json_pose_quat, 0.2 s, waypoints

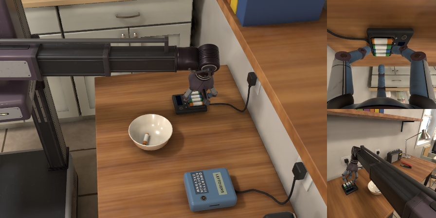R 67 802 72, -40 0 -92, -46 -87 20, 56, tips 0 -36 146, 31 18 146, -31 18 146. Camera 1065 525 976, -71 11 -69, 15 99 0
{"arm": {"position": [0.067, 0.802, 0.072], "rotation": [0.054, 0.946, -0.252, -0.195], "gripper": 0.056, "thumb": [0.000, -0.036, 0.146], "index": [0.031, 0.018, 0.146], "middle": [-0.031, 0.018, 0.146]}}

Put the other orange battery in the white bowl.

{"arm": {"position": [0.067, 0.802, 0.055], "middle": [-0.032, 0.018, 0.146]}}
